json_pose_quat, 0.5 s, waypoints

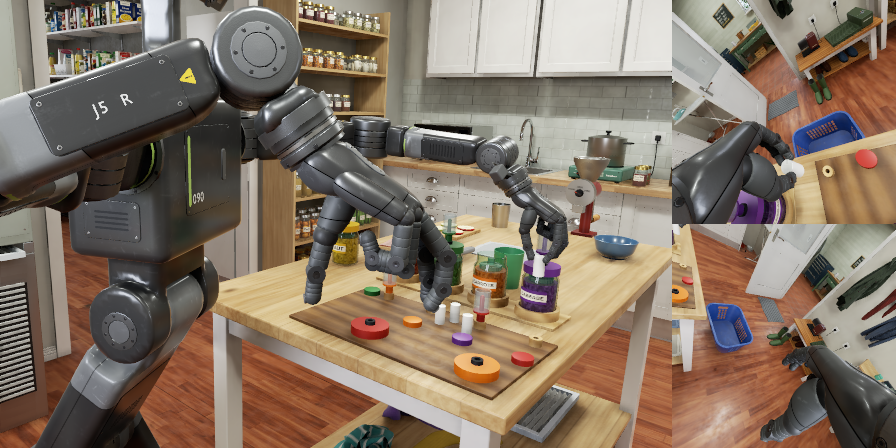R 416 -364 315, 0 0 -100, 97 26 0, 91, tips 15 -6 124, 24 100 125, 6 100 125, -10 41 66, -21 39 60. L 639 315 192, 0 0 -100, -99 17 0, 14, tips 15 -31 124, 24 -59 126, 7 -60 125, -10 -41 57, -22 -41 51. Base. Camera 497 -830 480, -24 95 -21, 97 25 3
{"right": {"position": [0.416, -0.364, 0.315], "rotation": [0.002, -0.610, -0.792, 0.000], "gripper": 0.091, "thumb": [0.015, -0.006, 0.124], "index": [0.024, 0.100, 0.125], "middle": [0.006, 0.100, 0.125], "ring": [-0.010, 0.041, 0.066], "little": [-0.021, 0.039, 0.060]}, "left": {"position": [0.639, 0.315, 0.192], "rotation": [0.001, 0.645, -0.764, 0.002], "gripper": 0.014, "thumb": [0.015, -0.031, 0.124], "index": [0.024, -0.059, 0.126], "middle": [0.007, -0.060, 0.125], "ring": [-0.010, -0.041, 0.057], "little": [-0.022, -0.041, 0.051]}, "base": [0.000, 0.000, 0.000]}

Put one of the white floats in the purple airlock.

{"right": {"rotation": [0.000, -0.612, -0.791, 0.000], "thumb": [0.014, -0.007, 0.124]}, "left": {"position": [0.660, 0.435, 0.262], "rotation": [0.004, 0.726, -0.688, 0.004], "gripper": 0.001, "thumb": [0.017, -0.044, 0.120], "index": [0.022, -0.051, 0.123], "middle": [0.006, -0.055, 0.123], "little": [-0.021, -0.041, 0.051]}}
